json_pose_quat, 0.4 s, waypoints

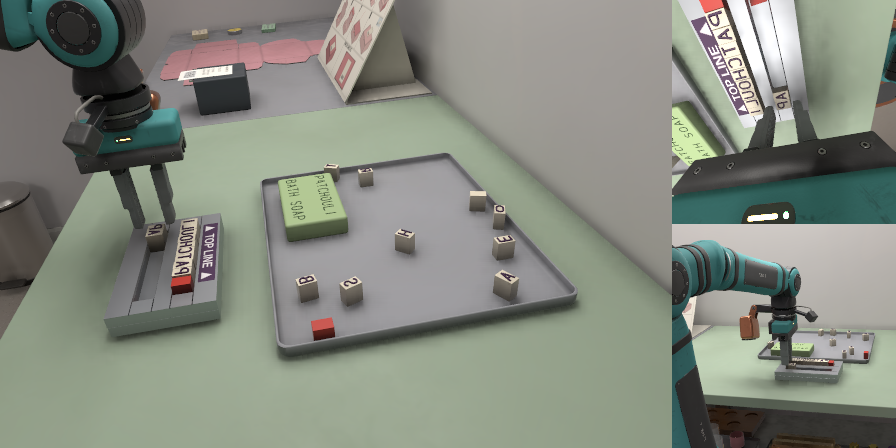R 485 43 55, 0 0 -100, -97 -24 0, 26. Camera 769 -464 349, -10 85 -52, 99 7 -8
{"arm": {"position": [0.485, 0.043, 0.055], "rotation": [0.001, -0.789, 0.615, -0.001], "gripper": 0.026}}

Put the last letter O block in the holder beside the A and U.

{"arm": {"position": [0.625, 0.054, 0.075], "rotation": [0.000, -0.891, 0.454, 0.002]}}
